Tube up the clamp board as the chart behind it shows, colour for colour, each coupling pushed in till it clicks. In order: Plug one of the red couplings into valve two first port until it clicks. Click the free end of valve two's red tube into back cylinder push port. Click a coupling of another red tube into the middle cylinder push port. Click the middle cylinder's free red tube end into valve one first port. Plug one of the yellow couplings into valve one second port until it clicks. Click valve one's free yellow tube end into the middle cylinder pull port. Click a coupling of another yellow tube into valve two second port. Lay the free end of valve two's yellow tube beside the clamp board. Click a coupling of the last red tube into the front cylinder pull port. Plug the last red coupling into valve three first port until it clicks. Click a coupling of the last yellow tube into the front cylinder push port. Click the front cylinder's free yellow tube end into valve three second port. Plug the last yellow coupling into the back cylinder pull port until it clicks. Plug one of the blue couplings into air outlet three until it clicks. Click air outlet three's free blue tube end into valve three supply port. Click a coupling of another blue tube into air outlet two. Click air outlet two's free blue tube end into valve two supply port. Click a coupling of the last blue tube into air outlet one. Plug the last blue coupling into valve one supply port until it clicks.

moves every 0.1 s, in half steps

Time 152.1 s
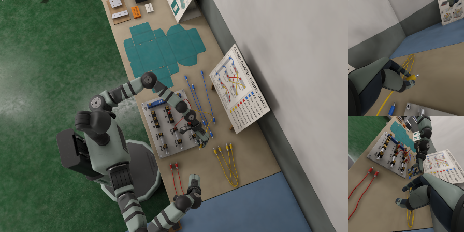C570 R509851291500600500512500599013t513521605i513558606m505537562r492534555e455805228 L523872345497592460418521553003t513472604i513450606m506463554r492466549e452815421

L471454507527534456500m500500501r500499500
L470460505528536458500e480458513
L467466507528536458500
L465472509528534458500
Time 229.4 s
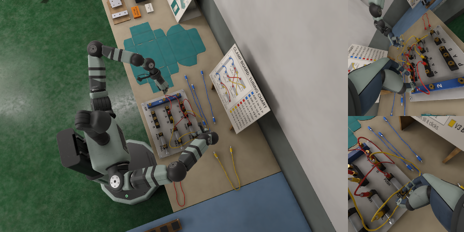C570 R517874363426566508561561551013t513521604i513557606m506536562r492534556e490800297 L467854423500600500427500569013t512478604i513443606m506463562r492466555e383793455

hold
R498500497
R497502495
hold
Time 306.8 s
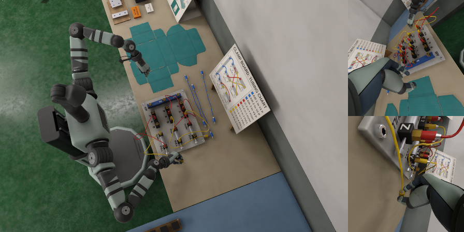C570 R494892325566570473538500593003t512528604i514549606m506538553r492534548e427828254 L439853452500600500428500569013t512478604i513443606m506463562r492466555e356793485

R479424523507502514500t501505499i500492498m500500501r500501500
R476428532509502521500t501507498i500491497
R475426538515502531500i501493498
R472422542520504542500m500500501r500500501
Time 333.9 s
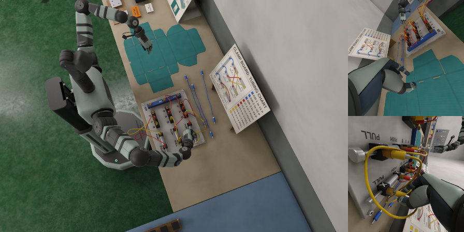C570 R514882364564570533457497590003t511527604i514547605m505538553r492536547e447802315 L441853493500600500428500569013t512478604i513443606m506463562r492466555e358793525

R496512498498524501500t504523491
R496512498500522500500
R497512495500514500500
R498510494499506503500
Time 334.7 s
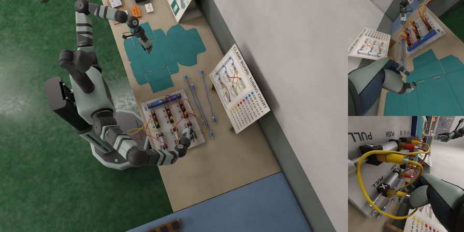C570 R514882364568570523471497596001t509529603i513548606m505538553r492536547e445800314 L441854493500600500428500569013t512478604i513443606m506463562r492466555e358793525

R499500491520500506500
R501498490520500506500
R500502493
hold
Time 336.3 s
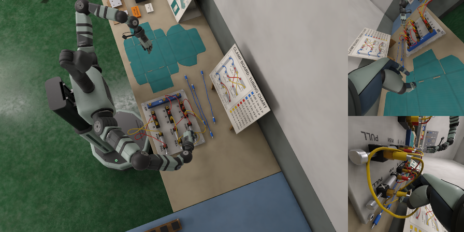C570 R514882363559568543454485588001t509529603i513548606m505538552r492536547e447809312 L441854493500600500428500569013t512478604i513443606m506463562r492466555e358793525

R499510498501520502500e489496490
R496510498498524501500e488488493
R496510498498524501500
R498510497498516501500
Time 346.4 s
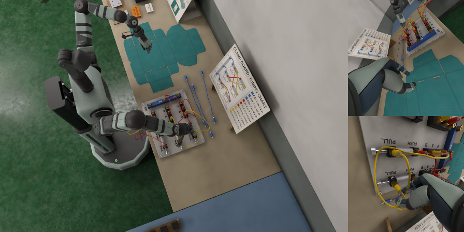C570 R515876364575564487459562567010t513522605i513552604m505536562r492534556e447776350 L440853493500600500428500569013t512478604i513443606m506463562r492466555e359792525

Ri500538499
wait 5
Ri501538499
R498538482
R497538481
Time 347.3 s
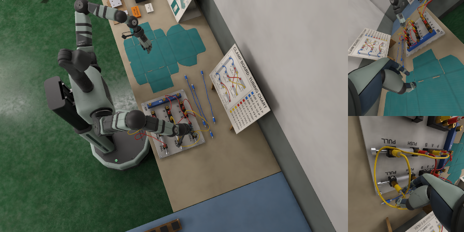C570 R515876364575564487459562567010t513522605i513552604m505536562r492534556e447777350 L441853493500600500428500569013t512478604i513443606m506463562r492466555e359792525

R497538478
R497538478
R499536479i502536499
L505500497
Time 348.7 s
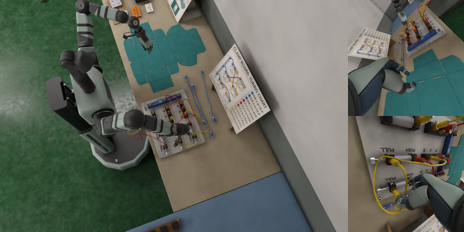C570 R510877363573567485458561567027t513521605i515586605m505536562r492534556e443774351 L442854493499600500428499569013t512478604i513443606m506463562r492466555e358793525

R481444503i498473501
R491442497i498479500
R498460494i500490499
R499484496
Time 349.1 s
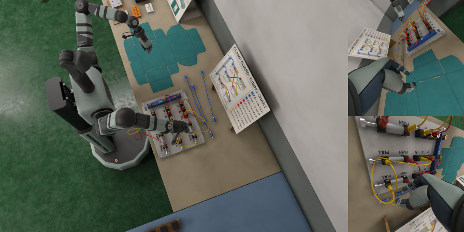C570 R507866364573566485458561567013t513522605i513558606m505536562r492534556e436768350 L441853493500600500428500569013t512478604i513443606m506463562r492466555e358793525

R501498497
hold
hold
B500498500
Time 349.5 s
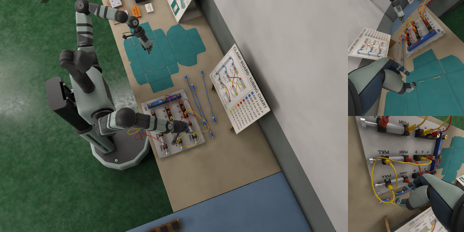C570 R508866364573566485458561567013t513522605i513558606m505536562r492534556e436767350 L441853493500600500428500569013t512478604i513443606m506463562r492466555e358793525

B500491500
B500480500
B500470501
B501461501
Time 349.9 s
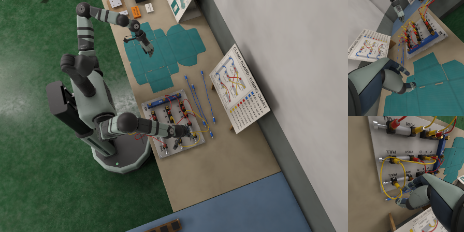C570 R511866355573566485458562567013t513522605i513558606m505536562r492534556e438768343 L444854484500600500428500569013t512478604i513443606m506463562r492466555e361792518

B501453500
B501446500
B501441501
B501437501
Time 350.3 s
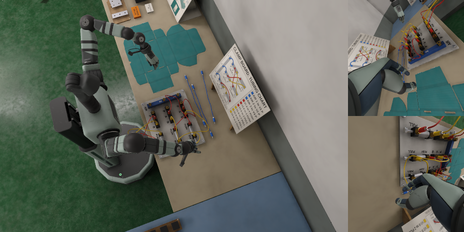C570 R520866332573566485458562567013t513522605i513558606m505536562r492534556e446768322 L453854462500600500428500569013t512478604i513443606m506463562r492466555e368793497

B501434501
B501433501
B501433501
B500436500
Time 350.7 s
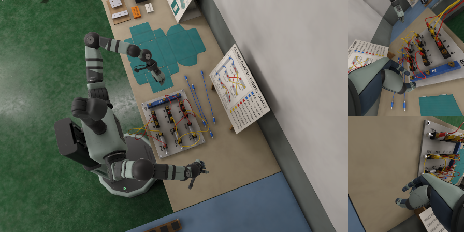C570 R530866305573566485458561567013t513522605i513558606m505536562r492534556e457768295 L463853434500600500427500569013t512478604i513443606m506463562r492466555e378793469

B500440500
B501444501
B501451501
B501459500
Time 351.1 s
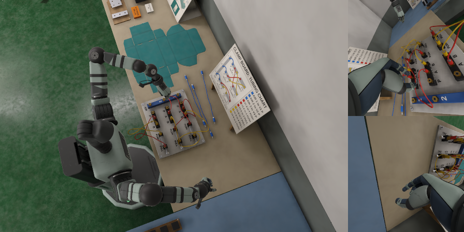C570 R538866283573567486457561567013t513522605i513558606m505536562r492534556e465767272 L471853412499600500427499569013t512478604i513443606m506463562r492466555e387793446

B501469500
B500478501
B500488500
hold
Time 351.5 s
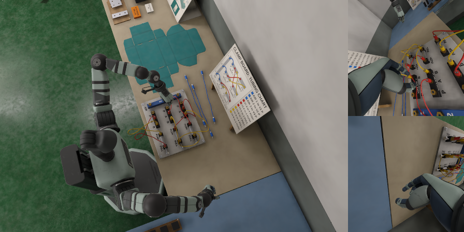C570 R541866275573566486458561567013t513522605i513558606m505536562r492534556e469767262 L474853404500600500427500569013t512478604i513443606m506463562r492466555e390793436

hold
hold
hold
hold
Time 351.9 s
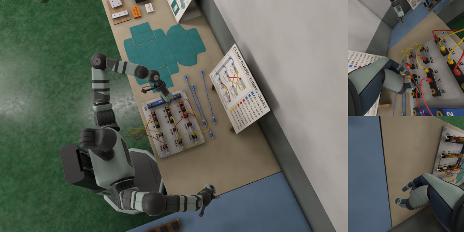C570 R541866276573566485458561566013t513522605i513558606m505536562r492534556e469768262 L474854405500600500427500569013t512478604i513443606m506463562r492466555e390793436

L518502495498498501500
L542506494496494501500
L565512493491488504500
L581516492484482505500
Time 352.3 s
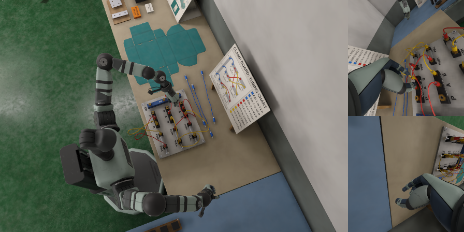C570 R541866276573566485458561567013t513522605i513558606m505536562r492534556e469768262 L485855403497600494423502564013t512478604i513443606m506463562r492466555e399791435

L594518491476472506500
L603520493467462507500
L598520493463458510500
L589518494462456511500
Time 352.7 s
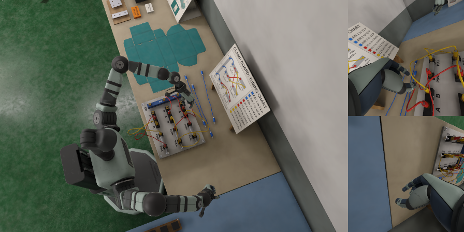C570 R541866276573566485458561567013t513522605i513558606m505536562r492534556e469767262 L507860401495595469408508539013t512478604i513443606m506463562r492466555e417796434

L583518496461454509500
L579522496461454509500
L582534494462454511500
L586550492462456511500
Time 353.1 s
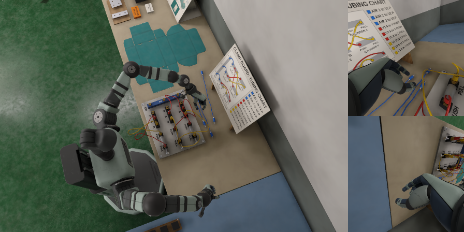C570 R541866276573566485458561567013t513522605i513558606m505536562r492534556e469767262 L523864399501583445401507508013t512478604i513443606m506463562r492466555e429807433

L578566492469462508500
L566576495477470505500
L551572498483480504500
L539564498489488502500
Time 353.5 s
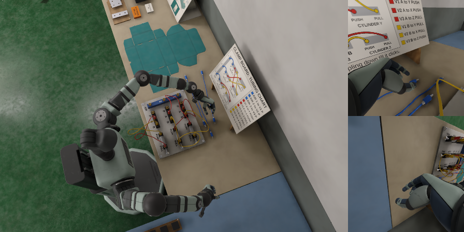C570 R541866276573566485458561567013t513522605i513558606m505536562r492534556e469767262 L540881397511570430401500484013t512478604i513443606m506463562r492466555e441823428

L529548500
L518534502
L508516502
hold
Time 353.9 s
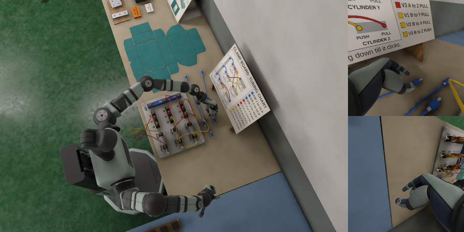C570 R541866276573566485458561567013t513522605i513558606m505536562r492534556e469767262 L544888398512570429401500483013t512478604i513443606m506463562r492466555e446830423

hold
hold
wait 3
L497496502
hold
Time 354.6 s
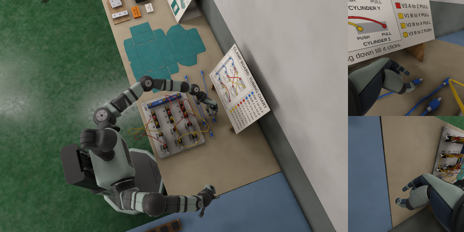C570 R541866276573566485458561567013t513522605i513558606m505536562r492534556e469767262 L544887398512570430401500483013t512478604i513443606m506463562r492466555e446830423

L497498499
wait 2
L505508485
L511518473500498500500
L512530475
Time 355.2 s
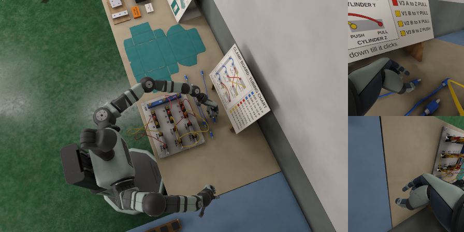C570 R541866276573566485458561567013t513522605i513558606m505536562r492534556e469767262 L546889395512570430402500482013t512478604i513443606m506463562r492466555e447831421

L507538486
L500536493
L498524497
L497510499
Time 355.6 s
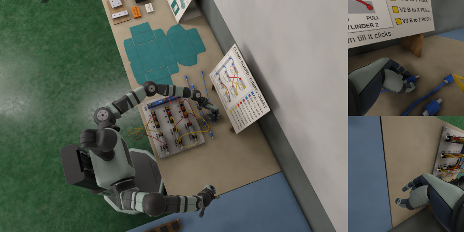C570 R541866276573566485458561567013t513522605i513558606m505536562r492534556e469767262 L547897393513570430402500482013t512478604i513443606m506463562r492466555e450837418

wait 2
Lt500501500
L497502499t500499500i500503500
L497504499t500496500i500506500
L497506499
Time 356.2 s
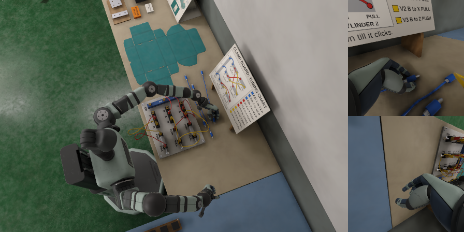C570 R541866276573566485458561567013t513522605i513558606m505536562r492534556e469767262 L547897393513570430402500482011t513477604i513444606m506463562r492466555e450837418

Lt499496500i500507500
Lt499496500i500508499
Lt500496500i501508499
Lt500495500i501508499
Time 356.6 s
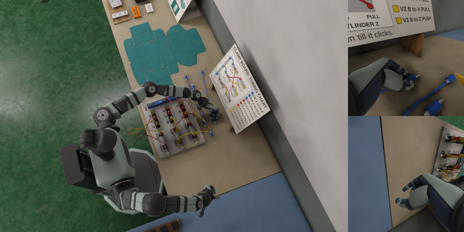C570 R541866275573566485458561567013t513522605i513558606m505536562r492534556e469767262 L547897393513570430402501482005t513474605i513449606m506463562r492466555e450837418

Lt500497499i501505498
Lt499493497i501510496m500500498r500500498
Lt500488495i502514494m500500497
Lt500487496r500500497
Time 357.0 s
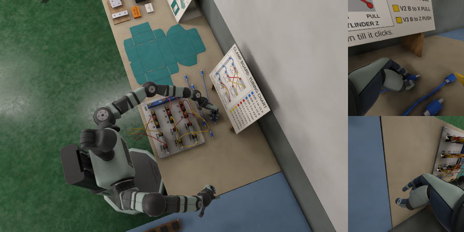C570 R541866276573566485458561567013t513522605i513558606m505536562r492534556e469767262 L547897393513570429402500482004t514473604i513451605m506463561r492466554e450837418

Lt500487496m500500497
Lm500500497r500500498
L494502499r500500498
L490484495
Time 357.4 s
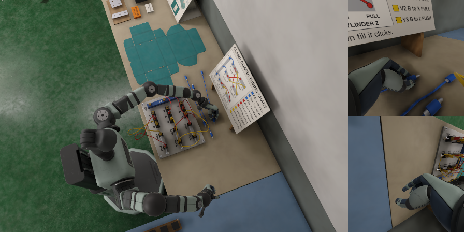C570 R541866276573566485458561567013t513522605i513558606m505536562r492534556e469767262 L547897393513570430402500482003t514473604i514451605m506463557r492466552e450837418

L482462495m500500497r500500498
L471434502499502503500t500489497i501511497r500500498e476452532
L456418510498504508500t500493498i501507498r500500498e465442537
L448404522498506516500t500494498i501506498m500499498r500499498
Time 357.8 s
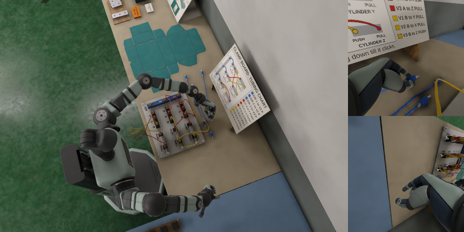C570 R541866276573566485458561567013t513522605i513558606m505536562r492534556e469767262 L540883394508570429401495484003t512473604i513451606m506463555r492466549e444827425

L444400534498510525500t501493498i501508497
L439404545499512534500t501491498i501509497
L431416552503512541500t502489497i502510497r500499499
L423442557508510549500t502488496i502511496
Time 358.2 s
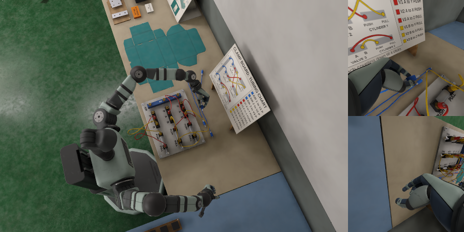C570 R541866276573566485458561567013t513522605i513558606m505536562r492534556e469767262 L527866403488570429404474490004t512473604i513451606m506462553r492465548e438810427

L416464562514508558500t502487496i502513495m500500499
L417480559522504560500r499499499
L425488554528500558500
L431494548535494554500
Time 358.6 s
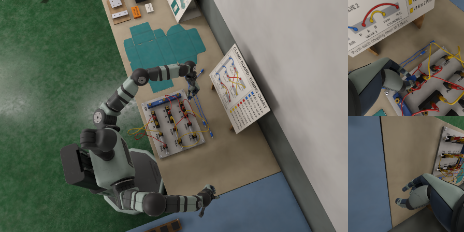C570 R541866276573566485458561567013t513522605i513558606m505536562r492534556e469767262 L507861418454567442427434483003t513472604i513451606m506462553r491464547e443799417

L436496544540490550500
L436496542544486545500
L438496540546484542500
L438496540548482538500
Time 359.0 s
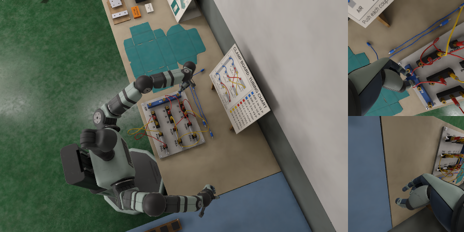C570 R541866276573566485458561567013t513522605i513558606m505536562r492534556e469767262 L493861427438565456455425452003t513472604i513451606m506462553r491464547e449793404

L437496539551478534500
L432498535554476527500
L428498528554476524500
L419498512555476522500
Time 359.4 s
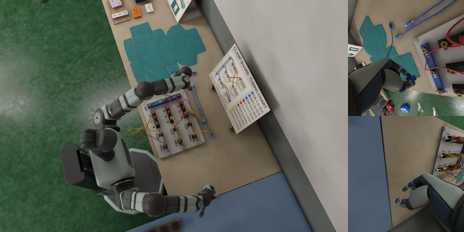C570 R541866276573566485458561567013t513522605i513558606m505536562r492534556e469767262 L478861435432566470481444420003t513472604i513451606m506462553r491464547e451789393

L415498491554474517500
L407498460555474514500e481464472
L405500438553474511500e481462460
L408512429546478508500i502514495e485470455
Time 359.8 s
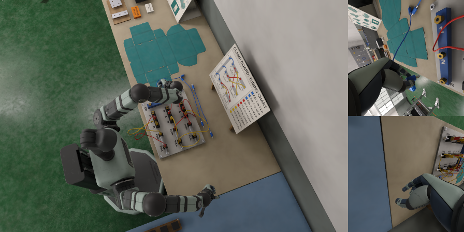C570 R541866276573566485458561567013t513522605i513558606m505536562r492534556e469767262 L458861426430569483503479402003t513472604i513451606m506462553r491464547e447781386

L415526429538482506500
L437542448527486504500
L459556470518490502500t501489497i502512496
L479556485510494501500t501490497i502511496
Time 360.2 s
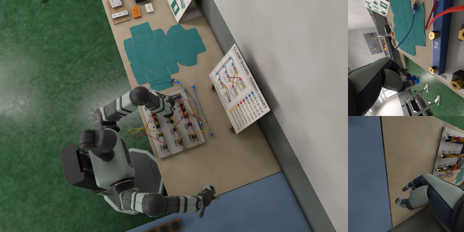C570 R541866275573566485458561567013t513522605i513558606m505536562r492534556e469768262 L446871416429570490512498401004t513473604i513452606m506462553r491464547e448781383

L491544494t500494499i501507498
L494524499m500501501r501500501
Lm500501502r501501502
Lt501493498
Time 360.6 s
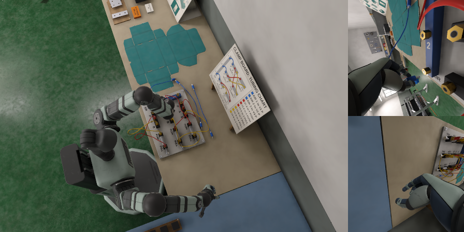C570 R541866275573566485458561567013t513522605i513558606m505536562r492534556e469767262 L446876416429570490512499401004t512474605i513451606m506463553r492464547e450784384

hold
L498500501
L499508503507500496500
L502516506512500492500
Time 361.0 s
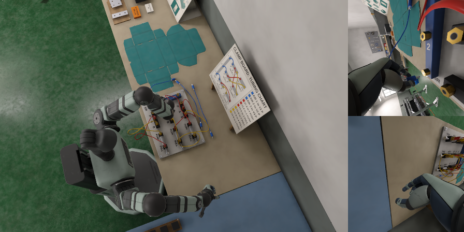C570 R541866275573566485458561567013t513522605i513558606m505536562r492534556e469768262 L446876416430571492512501401004t512473605i513451606m506463554r492465548e451785384

L501516504509500496500
L499512503506500498500
L497510502
L496510501
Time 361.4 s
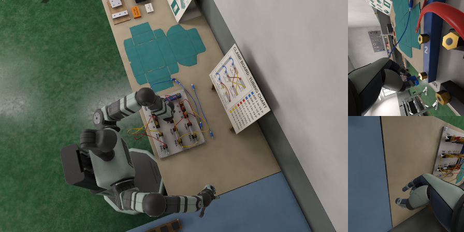C570 R541866275573566485458561567013t513522605i513558606m505536562r492534556e469768262 L446880417432573495513506401004t512473605i513451606m506463554r492465548e453787384

L497508499
L498506501
hold
Lt502492498i502509497m500500501r500500501
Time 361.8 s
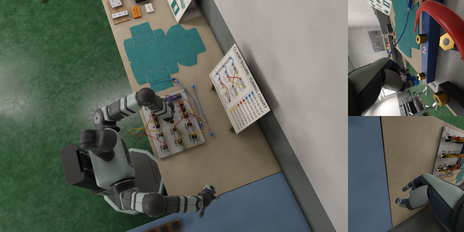C570 R541866275573566486458561567013t513522605i513558606m505536562r492534556e469767262 L446881417432573496513506401004t511473604i513451606m506463554r492465548e453788385

Lt502491498i501510497
Lt503489497i502511496m500499499r500499499
Lt503488497i502513496
L497502499500496500500t503485495i503516494
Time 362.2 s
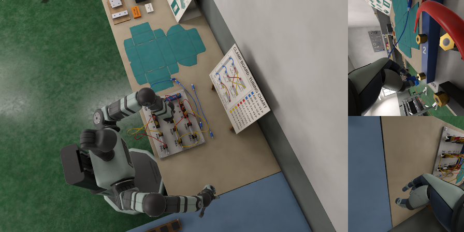C570 R541866275573566485458561567013t513522605i513558606m505536562r492534556e469768262 L446881417432573495513506401004t511473605i513452606m506462554r492464548e453788385

L498504501500488500500t504480493i504520491m500500499
L497506502499480498500
L497508502499476498500r500500499
L497508502500476500500
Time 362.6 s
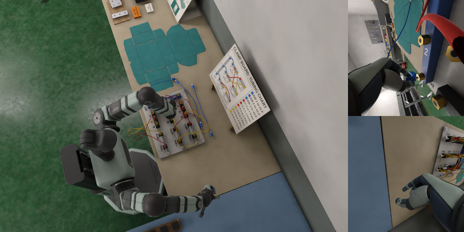C570 R541866275573566486458561567013t513522605i513558606m505536562r492534556e469768262 L446881417434573486527506404003t510472604i513452606m506462553r492464547e454790387

L498510501500478500500e510518501
L498510501500480500500e510514493
hold
L497504499497496499500
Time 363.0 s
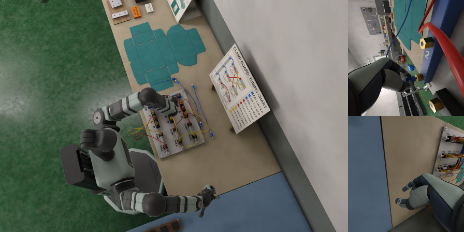C570 R541866275573566485458561567013t513522605i513558606m505536562r492534556e469767262 L447882417435573479538507408003t510472604i513452606m506462553r492464547e455792386

hold
hold
hold
hold
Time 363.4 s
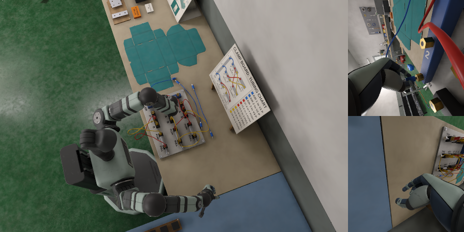C570 R541866275573566485458561567013t513522605i513558606m505536562r492534556e469767262 L447882417435573478538506408003t510472604i513452606m506462553r492464547e455792387

hold
hold
Lt504482494i503518493
L498500501499500498500t503491497i501508496m500500502r500501503
L498494501487500492500t503502499i500496499m500500504r500501504
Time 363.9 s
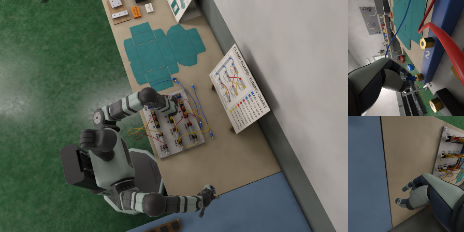C570 R541866275573566485458561567013t513522605i513558606m505536562r492534556e469767262 L447882417436573478538506408003t510472604i516452606m506462553r492464547e455792387

L497486502474498481500t502506500i498491499m500502507r500503506
L493472507458498472500t502507500i499491499m499501507r500502507
L490464507445500464500i498493500m499500504r500501506
L491470504443500461500t500502500i499497500m500500502r500500505
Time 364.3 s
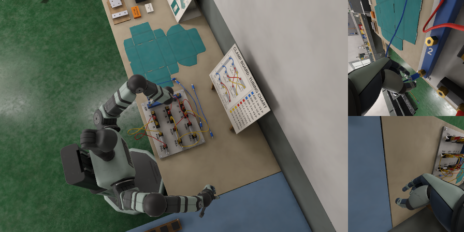C570 R541866275573566486458561567013t513522605i513558606m505536562r492534556e469767262 L446877417450575456536471411013t513478604i513443605m505464561r492467555e439779401

L494478502448500465500i500500501m500500501r500499503
L497486502461500473500m500500501
L498492501475500483500i500501500r499499500
L499496498488498493500
